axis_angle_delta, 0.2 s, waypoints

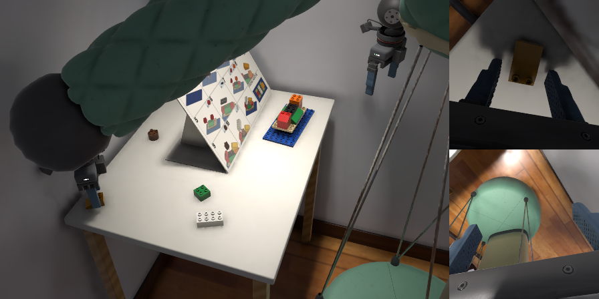R 320 -224 852, 0 0 -100, -1 -100 0, 110. L 675 523 729, 0 0 -100, 85 -52 0, 53. Base. Camera -155 839 1548, 56 -52 -65, -71 -70 -5

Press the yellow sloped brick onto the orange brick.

right position: 0.0 0.0 0.0
left position: 0.0 0.0 -1.0; rotation: -0.76 0.65 0.10 0.1; gripper: 1.3
base: 0.0 0.0 0.0
